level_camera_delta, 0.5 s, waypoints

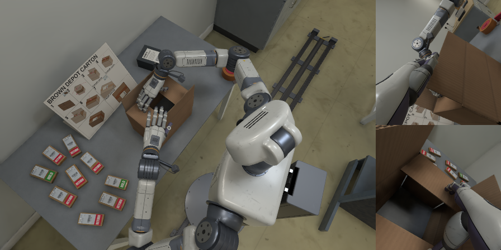R -126 1033 575, -3 100 -3, -62 -4 -78, 96, tips 15 -36 107, 21 129 107, 4 131 108, -13 131 104, -30 123 86. L -111 955 379, -23 81 53, -32 45 -83, 28, tips 55 -104 74, 26 -140 101, 5 -153 102, -18 -145 97, -40 -121 88. Base. Camera 1227, 3 92 40, 100 -3 0

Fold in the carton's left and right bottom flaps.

R502506501502500498500t500499500i500500500m501499502r500500500l500502498 L540522524524486499501i500496495m500500500r500500500l500498498 B500500500
